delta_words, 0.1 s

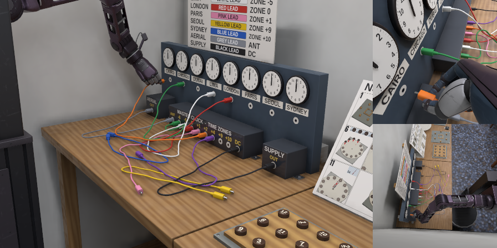R -103 356 1626, 39 71 59, 53 36 -77, 3, tips 16 27 104, 13 48 105, 5 38 54, -9 36 48, -18 35 43. Base. Camera 492, 0 31 95, 100 0 0

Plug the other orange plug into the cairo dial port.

R right 1 away 1 tipaway 0 close 3t500506498i501493498m500500500r500500500l500500500 B500500500
